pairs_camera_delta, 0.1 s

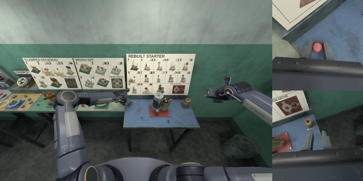R 476 40 648, 15 18 97, 97 18 -19, 21. L -53 112 921, 40 30 87, 71 50 -50, 27. Base. Head 0 45. Camera 749, 0 -71 -71

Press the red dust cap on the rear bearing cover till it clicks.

R: position x=+0 y=+0 z=+0 | L: position x=-1 y=+0 z=+0 rotation rx=+0.0 ry=+0.0 rz=+0.0 grip=-26 | base forward=+0 left=+0 turn_left=+0.0
